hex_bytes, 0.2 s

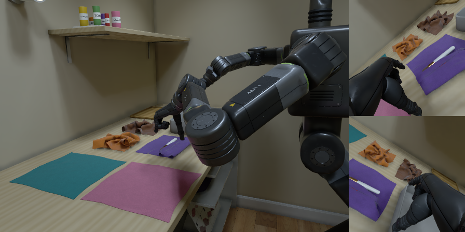R 77 239 1167, -14 99 -9, -90 -9 42, 71, tips 15 -12 123, 15 105 124, 6 43 74, -10 40 67, -21 39 61. L -28 288 906, -1 99 14, 83 9 -55, 72, tips 15 12 123, 15 -105 124, 6 -44 75, -10 -40 66, -22 -39 60. Base. Camera 1191, 0 24 97, 100 2 0

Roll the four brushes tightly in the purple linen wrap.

7FC80C8028088007E453C80C8698088027C98088008008008008008008008008007FF7F48027FA80281C56F7F879881B7FD88081B800800800800800800800800800800800800
